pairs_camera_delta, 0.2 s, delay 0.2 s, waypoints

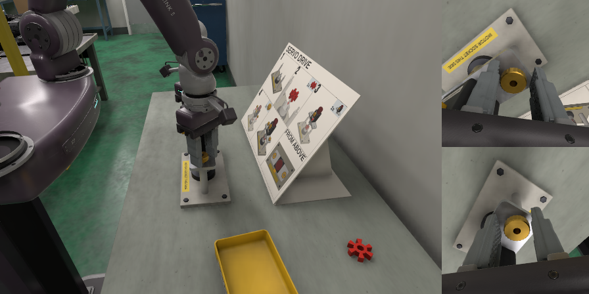R -38 19 634, 3 84 55, -66 43 -62, 38. L -61 -63 762, 3 83 55, 66 -43 62, 38. Base. Camera 489, -4 -83 -55

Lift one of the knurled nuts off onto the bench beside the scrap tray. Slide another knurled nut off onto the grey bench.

R: position x=-6 y=+1 z=-1 rotation rx=+1.4 ry=+46.0 rz=+30.1 | L: position x=+5 y=-2 z=+1 rotation rx=+1.8 ry=+45.7 rz=+30.4 grip=+1 | base forward=+1 left=+0 turn_left=+0.0
